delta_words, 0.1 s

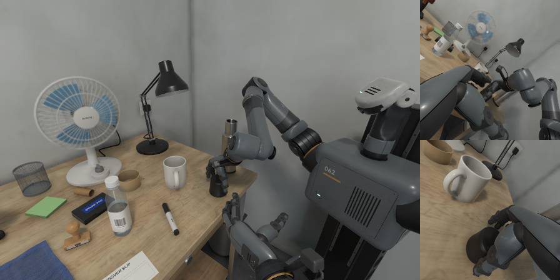R 40 449 597, 1 100 0, -48 0 88, 88, tips 17 -5 123, 28 99 125, 6 99 124, -17 98 121. L 118 340 348, 42 7 90, 91 0 -42, 96, tips 16 13 121, 29 -104 124, 6 -107 125, -18 -106 121. Camera 1377, 1 43 90, 100 -2 0

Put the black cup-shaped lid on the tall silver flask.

R right 0 close 6t500504500i500496500m500496500r500496500 Lt500499500i501498500m500501499
